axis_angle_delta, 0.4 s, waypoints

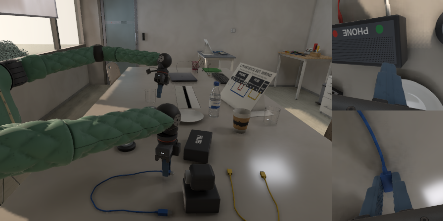R 867 -210 35, 0 0 -100, 28 96 0, 15. L 824 368 135, -15 -39 -91, 32 85 -42, 0. Base. Camera 857 -872 516, 1 93 -36, 100 0 1

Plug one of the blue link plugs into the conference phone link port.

right position: -0.7 14.6 0.8; rotation: 0.02 0.03 1.00 4.6; gripper: 0.0
left position: 0.1 -0.1 -0.1; rotation: 0.55 -0.81 0.19 0.1; gripper: 0.0
base: 0.0 0.0 0.0
